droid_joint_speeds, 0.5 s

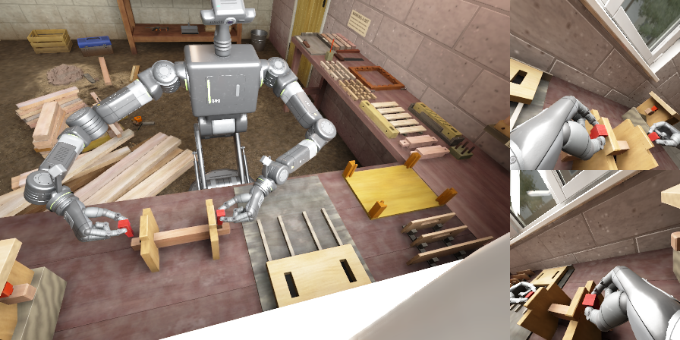R joints 56 62 -40 66 127 -60 4, 577 -373 167, -1 87 -49, 100 0 -1, 9, tips 15 29 124, 16 60 125, 6 45 62, -10 43 56, -22 42 51. L joints 69 26 -75 88 48 -17 103, 585 -91 153, -2 -96 -26, -100 1 6, 8, tips 16 -29 124, 16 -61 125, 7 -45 63, -10 -43 56, -22 -42 51. Torso joints 245. Base. Camera 983 -146 792, -64 22 -73, 24 97 8

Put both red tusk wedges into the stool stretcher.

[-0.08, -0.03, 0.00, 0.07, -0.01, 0.14, 0.04, 1.00, 0.000, 0.000, 0.000, 0.000, 0.000, 0.000, 0.000, 0.000, 0.000, 0.000, 0.000, 0.000, 0.000, 0.000, 0.000, 0.00, 0.00, 0.00, 0.00, 0.00, 0.00, 0.00, 1.00, 0.000, 0.000, 0.000, 0.000, 0.000, 0.000, 0.000, 0.000, 0.000, 0.000, 0.000, 0.000, 0.000, 0.000, 0.000, 0.000, 0.000, 0.000, 0.000]
